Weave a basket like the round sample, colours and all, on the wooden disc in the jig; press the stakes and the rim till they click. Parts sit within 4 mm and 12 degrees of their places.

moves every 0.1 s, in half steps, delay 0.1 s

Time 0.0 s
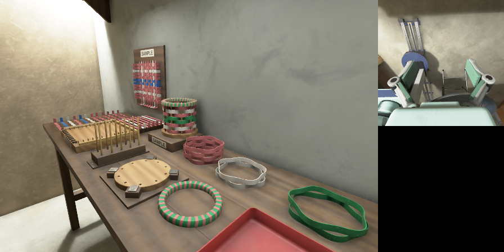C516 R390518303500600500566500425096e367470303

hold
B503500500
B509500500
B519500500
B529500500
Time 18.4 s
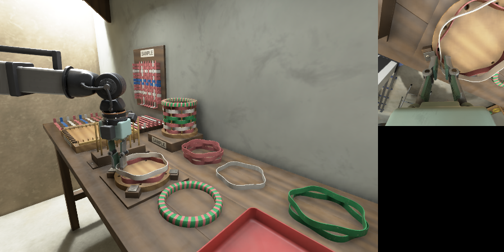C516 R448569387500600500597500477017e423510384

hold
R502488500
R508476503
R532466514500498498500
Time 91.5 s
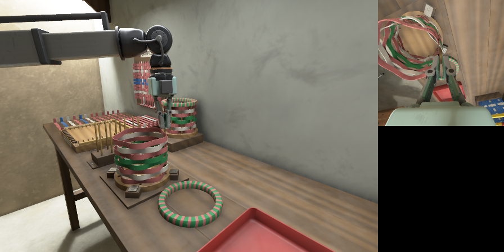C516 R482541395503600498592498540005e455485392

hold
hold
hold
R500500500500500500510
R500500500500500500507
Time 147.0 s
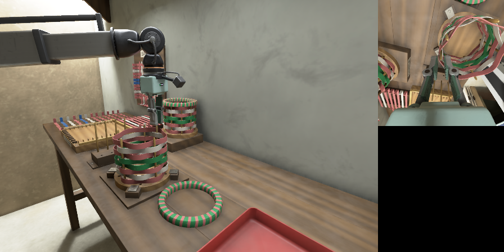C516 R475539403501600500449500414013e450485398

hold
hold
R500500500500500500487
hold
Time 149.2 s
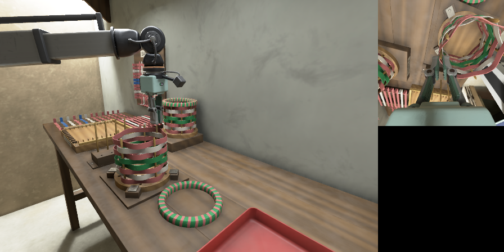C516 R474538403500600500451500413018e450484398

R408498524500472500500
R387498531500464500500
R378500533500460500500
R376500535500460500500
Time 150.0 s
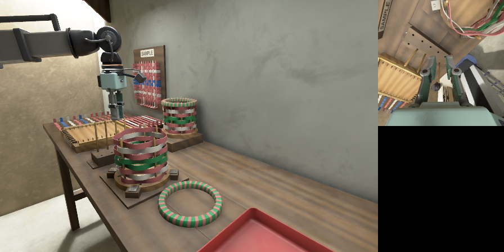C516 R441538412501600500485500401020e417483405

R389500529502464502500
R413500523502472500500
R438500516500480500500
R466502508
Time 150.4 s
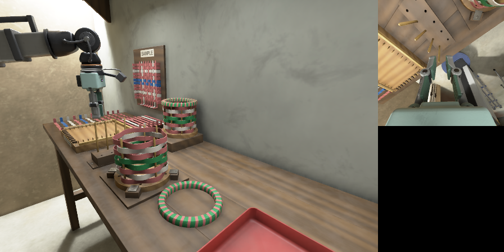C516 R423538417500600500505500400020e399484408

hold
hold
R498500502
hold
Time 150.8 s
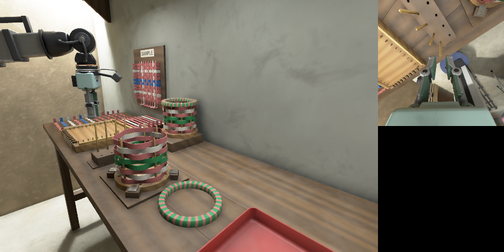C516 R419538418500600500510500401020e395484409

hold
hold
R502510500
R502522500
R502534500
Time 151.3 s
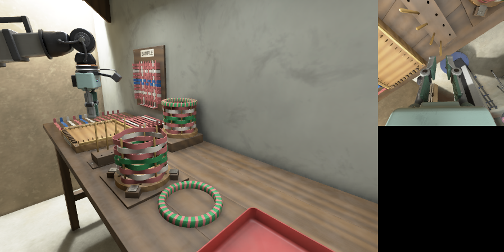C516 R418538418500600500510500401020e395484409

R502538500
R500534500
R500526500
hold
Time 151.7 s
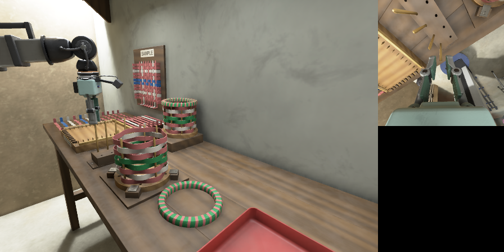C516 R419544418500600500510500401020e395489409

hold
hold
R500500500500500500480
hold
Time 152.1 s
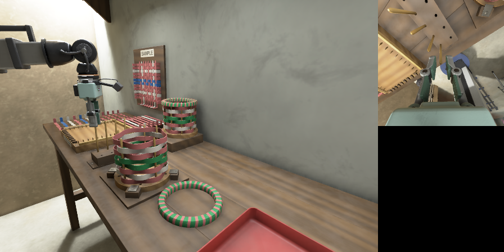C516 R419545418500600500510500401020e395490409

hold
hold
hold
hold
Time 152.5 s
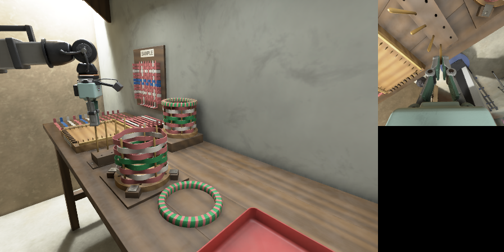C516 R419545418500600500510500401004e395490409

R500484500
R502462500
R505428497
R510398492
R515378486
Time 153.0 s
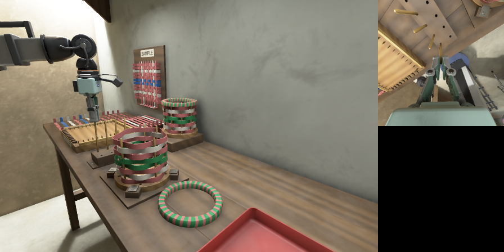C516 R419542418500600500510500401004e396486409

R520370479
R530372469
R545380455
R562404438
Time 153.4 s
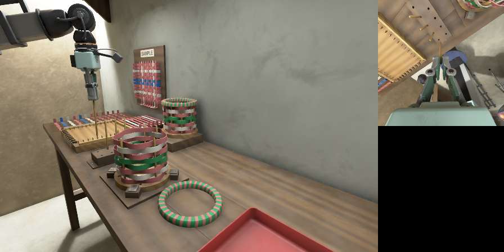C516 R422520415500600500510500401004e399469407

R577428422
R589458410
R596478403
R599492402
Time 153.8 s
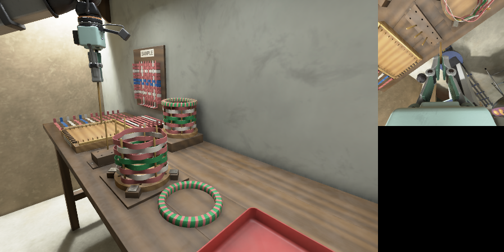C516 R433506404500600501510501401004e410457398

R601498400
R599500400
R599502402
R596500405
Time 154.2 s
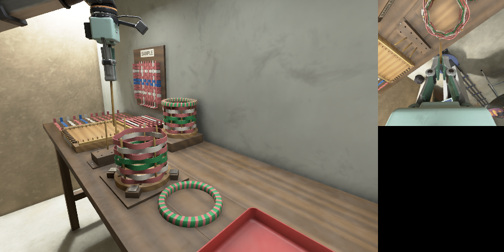C516 R449505388500600501510501401004e426456385

R589500410
R572500427
R550502448
R527510472
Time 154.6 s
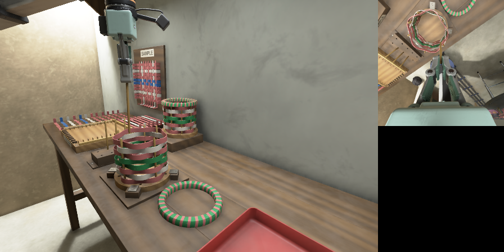C516 R463506375500600501510501401004e440455372

R512516488
hold
hold
R500502500
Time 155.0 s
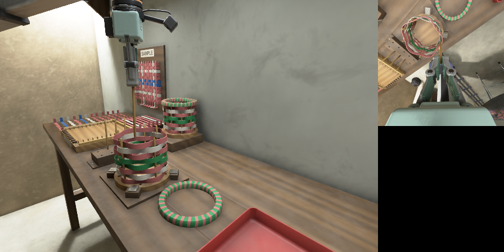C516 R468507370500600500510500401004e443457369

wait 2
R500504500499500496500
R500508498499500494500
R500514498499500494500
R500520500
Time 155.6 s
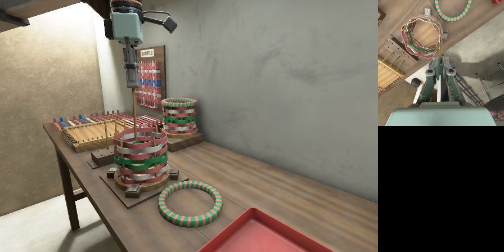C516 R468508370502600500510500401004e442458370

R500534500
R500550500
R500562500
R500570500
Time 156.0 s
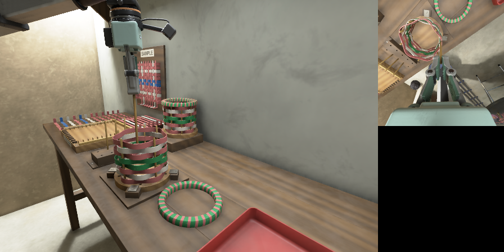C516 R468513370503600500510499401004e441462370

R500572500
R498574500
R500574500
R500574500
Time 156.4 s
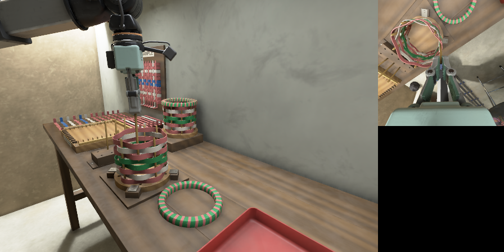C516 R468525369503600500510499401004e441472370

R500572500
R500566500
R498556500
R500542500
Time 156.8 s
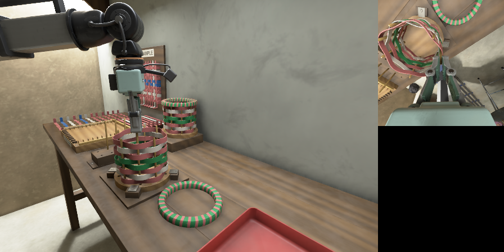C516 R468535370503600500510499401004e441482369

R500526500
hold
R500504500
hold
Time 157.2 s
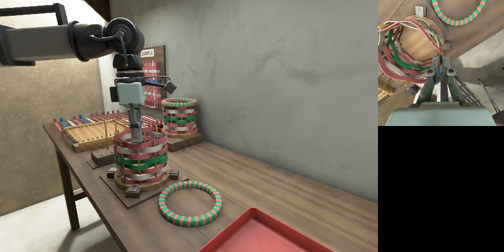C516 R468542369503600500510499401004e441487370

hold
R500500500500500500510
R500500500500500500507
hold
hold
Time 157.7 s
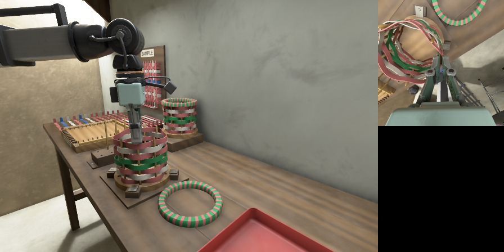C516 R467542369503600500510499401009e441487369

R500492500500500502500
R500476500501500504500
R500470500501500506500
R500476500
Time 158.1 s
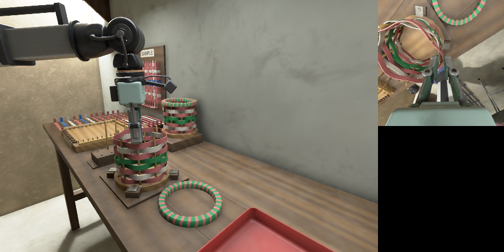C516 R468541370502600500510499401013e441486369

hold
hold
hold
R500500500500500500487
hold
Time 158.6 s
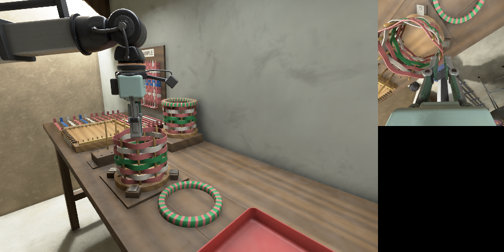C516 R467538369500600500510500401013e442484369

hold
hold
R500502500
R500510500
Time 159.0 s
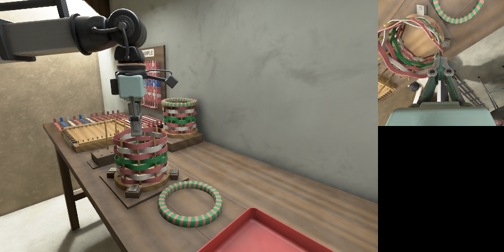C516 R468538370500600500510500401000e442484369

R500518500
R500522500
R500524500
R500522500
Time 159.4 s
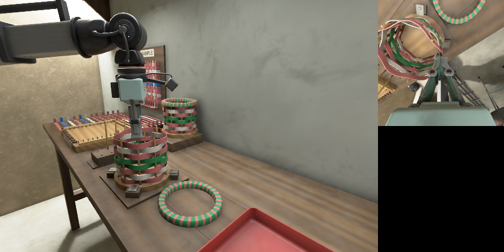C516 R468540369500600500510500401000e442485369

R502526500
hold
hold
hold
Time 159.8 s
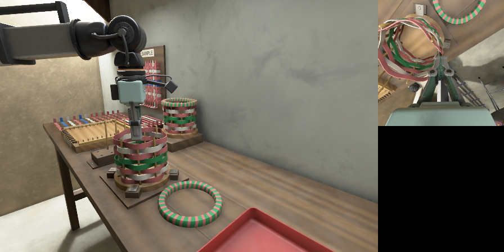C516 R467541370501600500510500401000e443486369

R502500500
R502478502500500502514
R494474513500496502500
R483476529500490500500
R463488559500482500500
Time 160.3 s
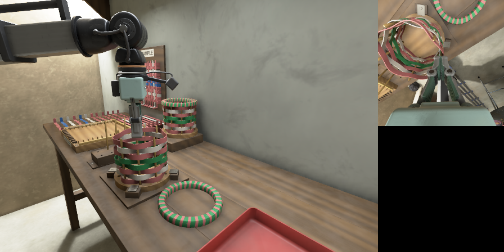C516 R468539370500600500510500401000e443484370

R451498583500476500500
R439498603500470500500
R434500610500468500500
R433500612500466500500
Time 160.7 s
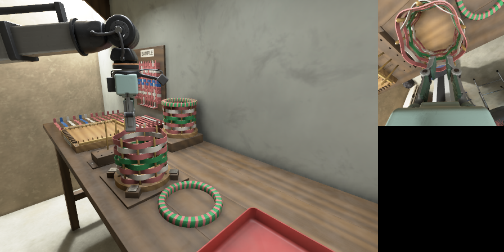C516 R461538382500600500522500403020e436483380

R433500614500466500500
R433500614502466500500
R433500614502466500500
R433500614502466500500
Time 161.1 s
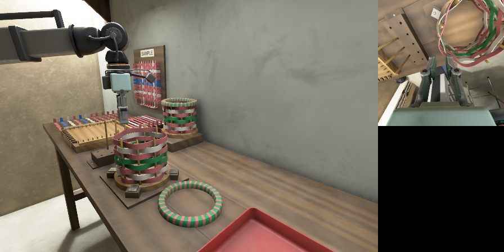C516 R448538402500600500543500410020e425483395

R433500614500466500500
R434500610500468500500
R439500601500470500500
R452500579502476500500
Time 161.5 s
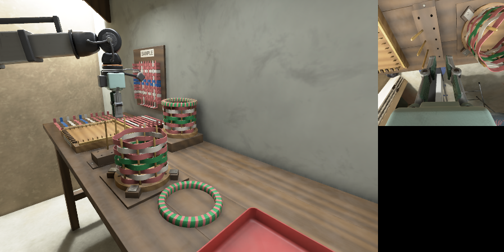C516 R438538421501600499559499419020e415484411

R468500555502482502500
R482500531
hold
hold
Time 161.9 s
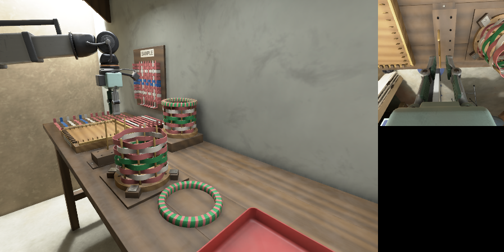C516 R432538430500600500566500425020e410484420

hold
hold
R500512500
R500522500
R500534500
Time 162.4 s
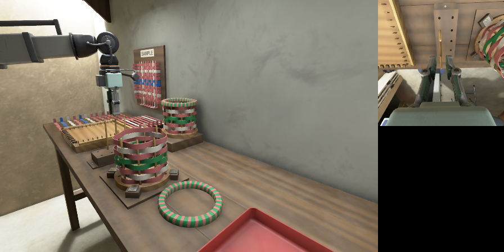C516 R432538430500600500567500425020e409484420

R500538500
R500534500
R500526500
R500514500
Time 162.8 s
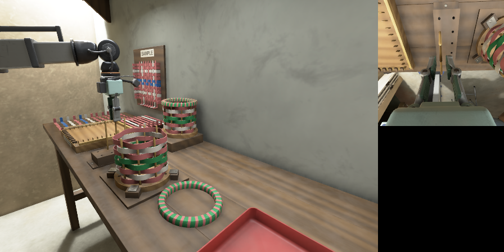C516 R432544430499600500567500425020e409489420

hold
hold
R500502500500500498480
hold
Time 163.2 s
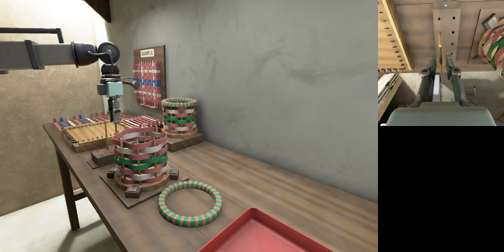C516 R432545430500600500567500425020e409490420

hold
hold
hold
hold
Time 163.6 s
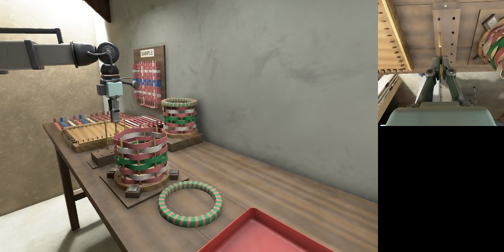C516 R432546430500600500567500425004e409490420

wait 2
R500482500
R500460500
R503424494
R508394489
R513374482
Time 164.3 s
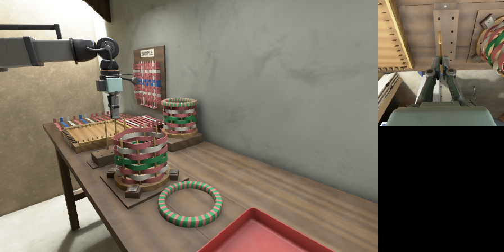C516 R432540430501600500567500425004e409486420

R519366475
R529370462
R540380446
R556406425
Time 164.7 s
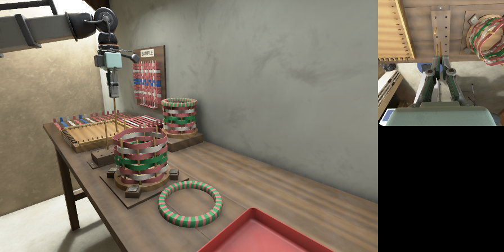C516 R435519427501600500567500425004e412468417

R567432408
R575460397
R575480399
R561492417
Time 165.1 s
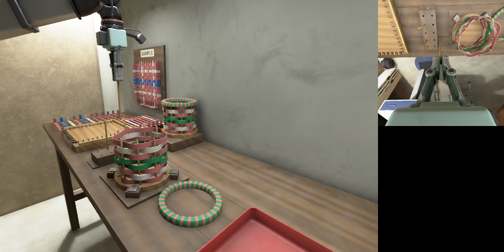C516 R445506413500600501567500425004e422457406

R543500439498500500500
R524510466
R511516484
R503516494
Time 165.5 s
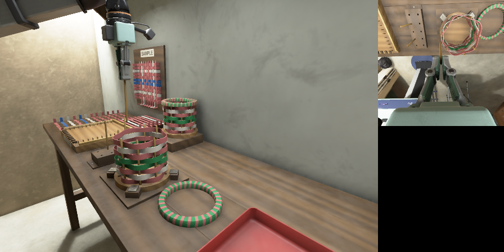C516 R453506402500600500567500425004e430456397

hold
R500504500
hold
hold
